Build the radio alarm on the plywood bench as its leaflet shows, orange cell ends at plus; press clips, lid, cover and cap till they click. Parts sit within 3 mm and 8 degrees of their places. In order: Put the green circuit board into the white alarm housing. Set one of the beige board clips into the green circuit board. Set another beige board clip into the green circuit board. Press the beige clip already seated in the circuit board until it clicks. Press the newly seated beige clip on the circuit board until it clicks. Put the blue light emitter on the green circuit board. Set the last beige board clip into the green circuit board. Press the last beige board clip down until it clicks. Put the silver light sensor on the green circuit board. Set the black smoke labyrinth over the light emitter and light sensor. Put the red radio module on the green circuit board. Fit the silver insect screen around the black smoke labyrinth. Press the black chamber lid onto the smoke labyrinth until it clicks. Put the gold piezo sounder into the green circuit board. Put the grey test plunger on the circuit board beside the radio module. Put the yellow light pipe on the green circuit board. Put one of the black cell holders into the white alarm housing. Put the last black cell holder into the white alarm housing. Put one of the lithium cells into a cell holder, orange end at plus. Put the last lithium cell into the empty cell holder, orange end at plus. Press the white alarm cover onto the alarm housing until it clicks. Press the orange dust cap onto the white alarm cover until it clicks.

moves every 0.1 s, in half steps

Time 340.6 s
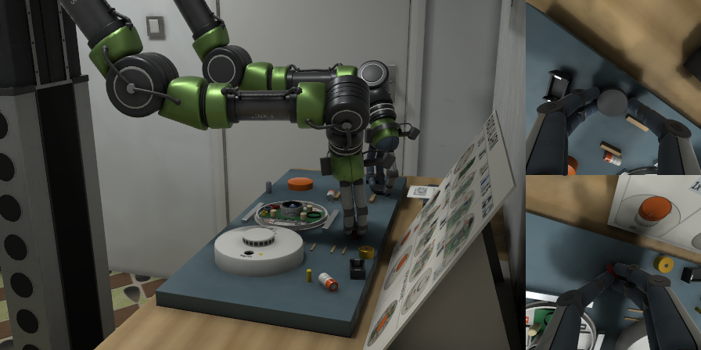C517 R538598489510599488503488401000t500493646i512509647m488503645e447531492 L564599552500600500518500402038t500528645i512473646m488472647e477535592

hold
L489488494
L476476485
L449468467
L422466447
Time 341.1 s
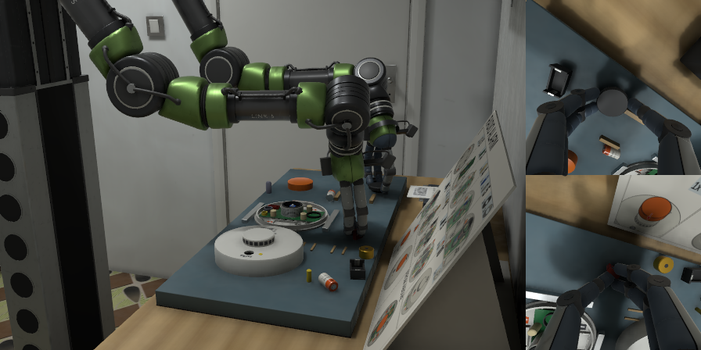C517 R538598489510599488503488401000t500493646i512509647m488503645e447531492 L561597551500600500518500402038t500528645i512473646m488472647e474536592

L400466431
L384470421501500498500
L378472417
L374476414
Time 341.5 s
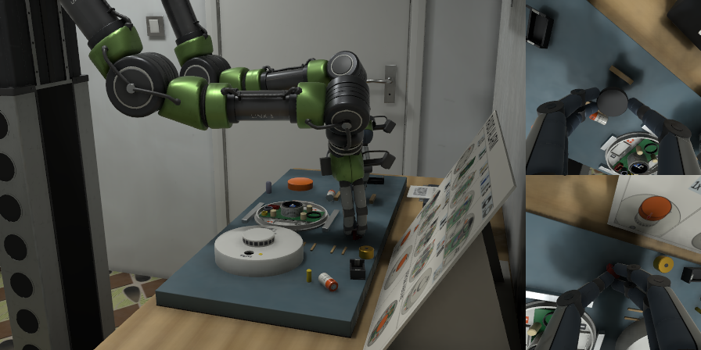C517 R538598489510599488503488401000t500493646i512509647m488503645e447531492 L545592540501600501518501402038t500528645i512473646m488472647e462541591

L374478414
L374482414500502497500
L376486416
L378494420
